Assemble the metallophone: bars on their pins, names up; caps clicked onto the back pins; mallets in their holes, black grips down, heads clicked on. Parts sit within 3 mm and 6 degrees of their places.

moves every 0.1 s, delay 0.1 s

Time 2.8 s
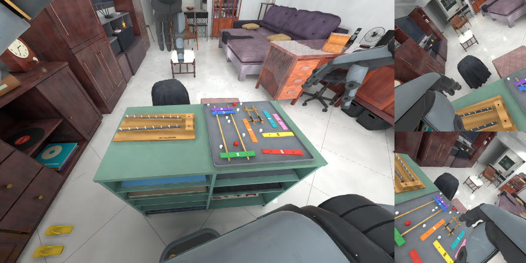C547 R594552340500600501469499595096t517487622i529606624m506607625r482607621e621568255 L482532364500600501532501405096t517513622i529394623m506393625r482393621e425514286 E481547

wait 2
Lr501511501
Lr504542495
Lr505562468
Lr503550450
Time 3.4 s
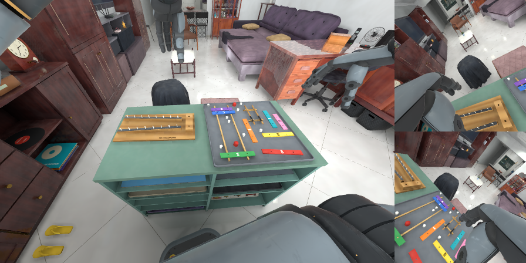C547 R594552340500600501469499595096t517487622i529606624m506607625r482607621e621568255 L482532364500600501532501405096t517513622i529394623m506393625r485424619e425514286 E481547

Lr501522458
hold
Lr500501493
Lr500499495
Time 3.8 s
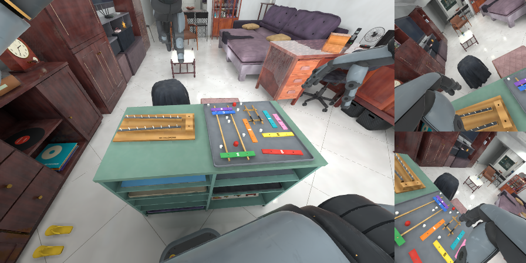C547 R594552340500600501469499595096t517487622i529606624m506607625r482607621e621568255 L482532364500600501532501405096t517513622i529394623m506393625r487461570e425514286 E481547

R500497500 L500497500
R500491500e500491500 L500491500e500491500
R500483500e500482499 L500483499e499482500
R500476499e500477500 L499476499e500477500
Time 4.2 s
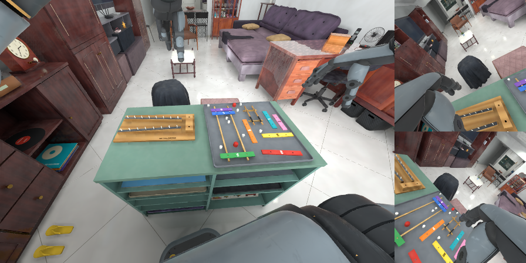C547 R594552340500600501469499595096t517487622i529606624m506607625r482607621e621569255 L482532364500600500532501405096t517513622i529394623m506393625r487460567e425515286 E481547

R499473499e500476503 L499473499e502477499
R499477500e500479502 L500477500e502479500
R500480500e500481500 L500480500e500480500
R500480500e500480499 L500480500e500480500
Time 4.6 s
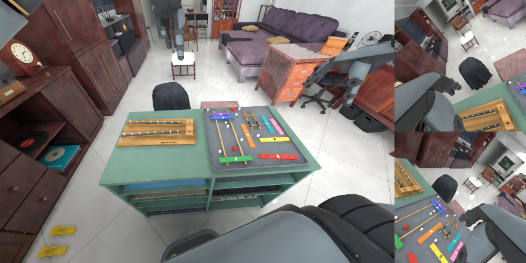C547 R594551340500600501469499595096t517487622i529606624m506607625r482607621e621568256 L482531364500600501532501405096t517513622i529394623m506393625r487460567e426514286 E481547

R500483500e500482498 L500483500e499481500
R500490499e499488497 L500490500e498486501
hold
hold
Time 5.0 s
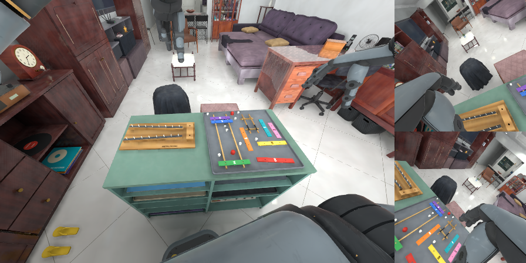C547 R594552340500600501469499595096t517487622i529606624m506607625r482607621e621568256 L482532364500600501532501405096t517513622i529394623m506393625r487460567e425514286 E481547

hold
hold
hold
B500500498
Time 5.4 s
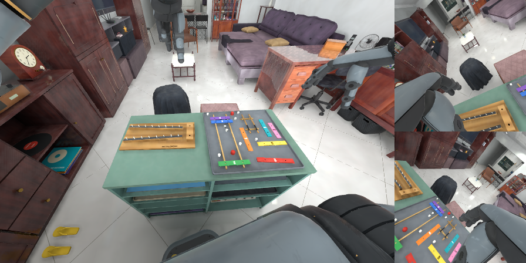C547 R594552340500600501469499595096t517487622i529606624m506607625r482607621e620568255 L482532364500600501532501405096t517513622i529394623m506393625r487460567e425514286 E481547

B500500492
B500500483
B500500473
L502500499 B500500466
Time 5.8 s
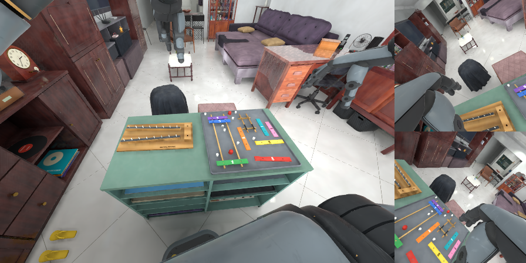C547 R594552340500600501469499595096t517487622i529606623m506607625r482607621e621568257 L482532364500600501532501405096t517513622i529394623m506393625r487460567e425514285 E481547

R502500499 B500500459
B500500453
B500500446
L501500500 B500500440
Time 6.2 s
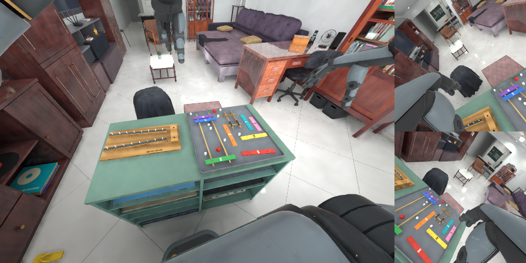C547 R594552339500600501469499595096t517487622i529606623m506607625r482607621e621568255 L482532364500600501532501405096t517513622i529394623m506393625r487460567e425514286 E481547

R501500499 B500500434
B500500430
B500500425
B500500422
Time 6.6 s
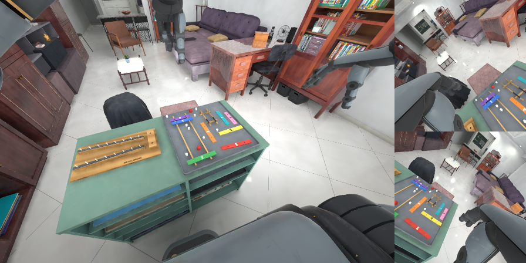C547 R594552339500600501469499595096t517487622i529606623m506607625r482607621e619568258 L483532364500600500532501405096t517513622i529394623m506393625r487460567e424514284 E481547

L500499499 B500500419
B500500418
B500500417
B500500417
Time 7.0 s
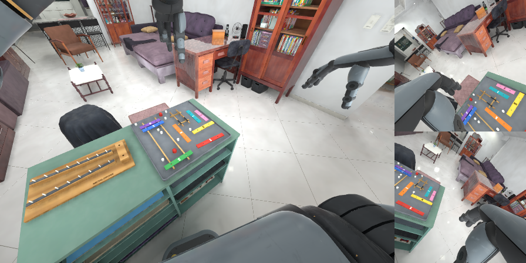C547 R594552339500600501469499595096t517487622i529606623m506607625r482607621e619568259 L483532364500600500532501405096t517513622i529394623m506393625r487460567e423513284 E481547

B500500418
R500499499 B500500419
B500500422
B500500426
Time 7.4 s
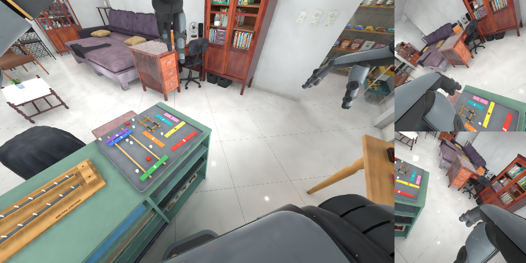C547 R594552339500600501469499595096t517487622i529606623m506607625r482607621e619568259 L483532364500600500532501405096t517513622i529394623m506393625r487460567e424513284 E481547

B500500430
R499500500 B500500434
B500500440
L499500500 B500500447
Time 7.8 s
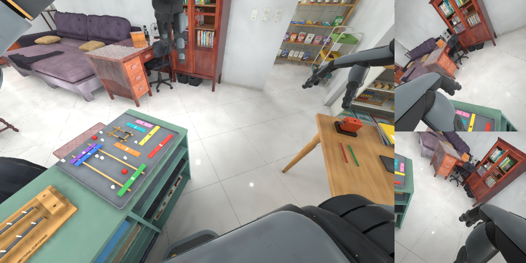C547 R594552339500600501469499595096t517487622i529606623m506607625r482607621e619568258 L483532364500600500532501405096t517513622i529394623m506393625r487460567e424513285 E481547

B500500454
R498499500 L498500500 B500500461
B500500468
B500500476
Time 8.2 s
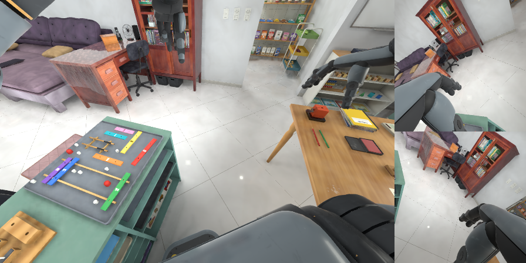C547 R594552339500600501469499595096t517487622i529606623m506607625r482607621e620568255 L482532364500600501532501405096t517513622i529394623m506393625r487460567e425513286 E481547

B500500484
R498500501 L498500500 B500500492
B505500498
B517500501
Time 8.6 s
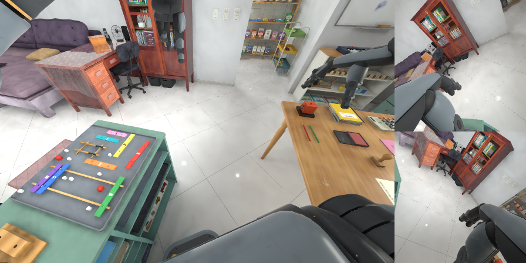C547 R594552340500600501469499595096t517487622i529606623m506607625r482607621e620568256 L482532365499600501532501405096t517513622i529394623m506393625r487460567e425514286 E481547

R499500502 B533500501
L498503506 B546500501
B553500501
B551500501
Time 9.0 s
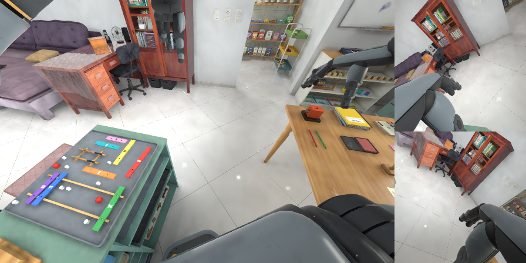C547 R594552340500600501469499595096t517487622i529606623m506607625r482607621e621568253 L482532364500600501532501405096t517513622i529394623m506393625r487460567e426514284 E481547

B544500500
B531500500
B515500500
B502500504
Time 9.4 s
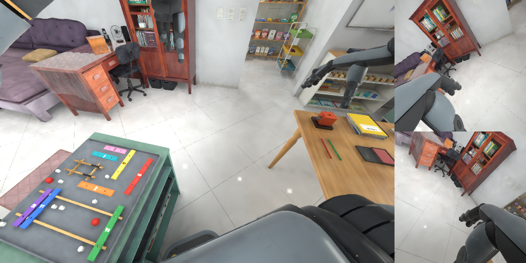C548 R594553339500600500469500595096t517487622i529606623m506607625r482607621e621568253 L482533364500600500532500405096t517513622i529394623m506393625r487460567e426513284 E481547

B498500514
B499500529
L497500501 B500500543
R495500505 L494502504 B500500554
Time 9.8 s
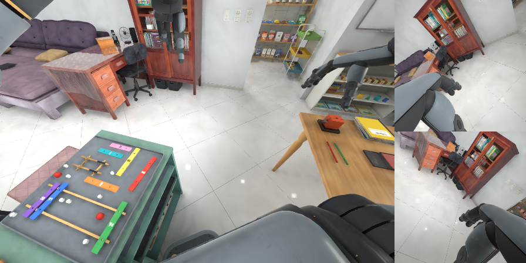C547 R594552340500600501469499595096t517487622i529606623m506607625r482607621e620568256 L482532364499600501532501405096t517513622i529394623m506393625r487460567e424514287 E481547

R496500503 B501500562
B501500568
R500499498 B500500573
B499500576
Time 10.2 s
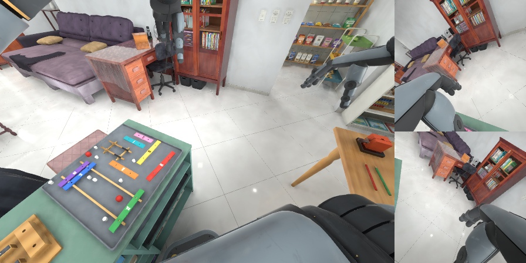C547 R593552340500600501469499595096t517487622i529606623m506607625r482607621e620568256 L482532364500600501532501405096t517513622i529394623m506393625r487460567e425514286 E481547

L499500500 B500500577
B500500575
B500500571
B500500565
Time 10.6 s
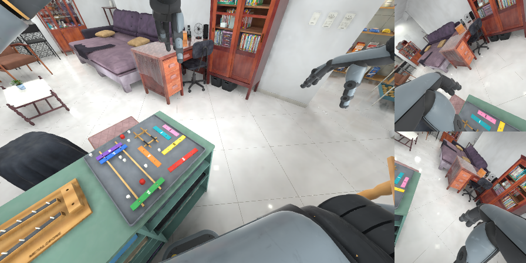C547 R593552340500600501469499595096t517487622i529606623m506607625r482607621e621568255 L481532364500600500532500405096t517513622i529394623m506393625r487460567e425514286 E481547

L501499498 B500500556
B500500546
R501500499 L502500499 B500500534
R502500499 L502500500 B500500523
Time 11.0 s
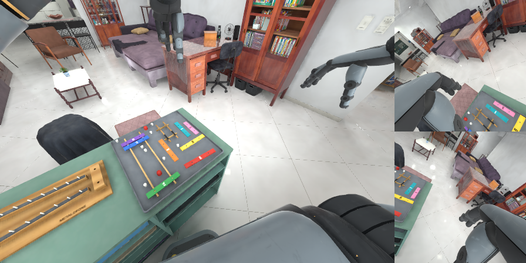C547 R593552340500600501469499595096t517487622i529606623m506607625r482607621e621568256 L482532364500600501532501405096t517513622i529394623m506393625r487460567e425514286 E481547

B500500510
R502500498 L502499500
hold
hold
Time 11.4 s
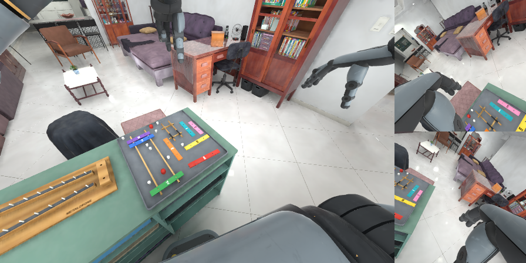C547 R594552340500600501469499595096t517487622i529606623m506607625r482607621e621568256 L482532364500600501532501405096t517513622i529394623m506393625r487460567e425514286 E481547

hold
hold
hold
E511500
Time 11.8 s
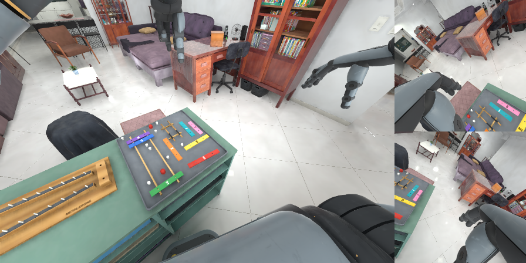C547 R594552340500600501469499595096t517487622i529606623m506607625r482607621e621568255 L482532364500600501532501405096t517513622i529394623m506393625r487460567e425513286 E481547

E533500
E564499
E595498
E622498
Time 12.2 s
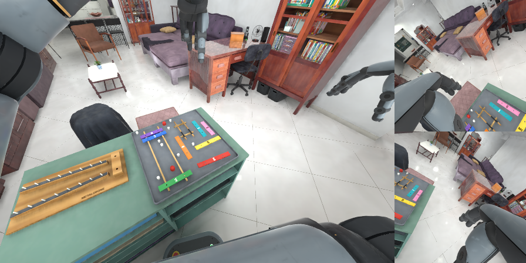C547 R610552322500600501485499599096t517487622i529606623m506607625r482607621e623568235 L504532365500600501515501401096t517513622i529394623m506393625r487460567e435514298 E491547

E642498
E653498
E655498
E646498
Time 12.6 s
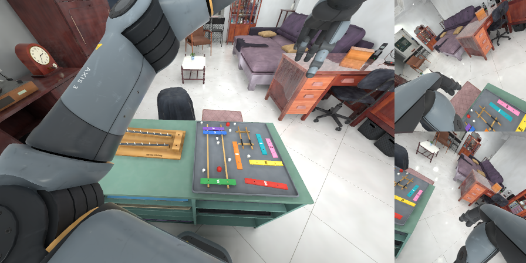C547 R641553241501600501545499589096t517487622i529606623m506607625r482607621e601568162 L580532337500600501456501410096t517513622i529394623m506393625r487460567e484514321 E526546

E628498
E601499
E569499
hold
